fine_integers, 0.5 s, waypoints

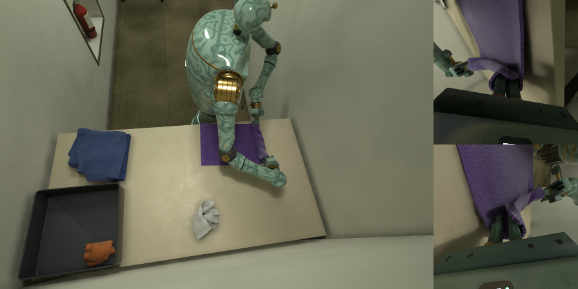R 339 -317 40, -23 78 -58, -25 53 81, 12. L 288 -127 32, 23 -81 -54, 40 58 -70, 4. Base. Camera 20 -831 1186, 3 43 -90, 99 14 10
33916,-31735,4036,5124,-26734,-13937,1201,28765,-12713,3167,3732,24307,-12202,403,0,0,0

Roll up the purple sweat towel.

34885,-35153,5357,5089,-26734,-13968,1202,28764,-12718,3165,3756,24298,-12198,234,-3,1,2
